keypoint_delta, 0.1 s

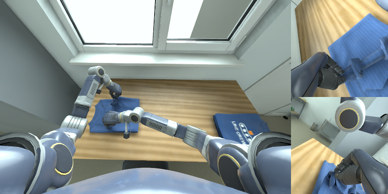R -240 609 198, -46 89 0, -89 -46 6, 0, tips 13 40 125, 21 51 126, 1 51 125, -13 47 122, -28 49 109. L -230 612 409, -30 95 0, -95 -30 -1, 1, tips 16 -36 125, 21 -53 126, 1 -51 125, -12 -47 122, -28 -49 109. Base. Head 0 56. Camera 1518, 0 83 56, 100 0 0

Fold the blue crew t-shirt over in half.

R486521501495499500488494500t507538479i498477489m503490494r500501500l500501500 L484519500501500501492497500t504461480i498524489m503510494r500500500l500500500 B500500500
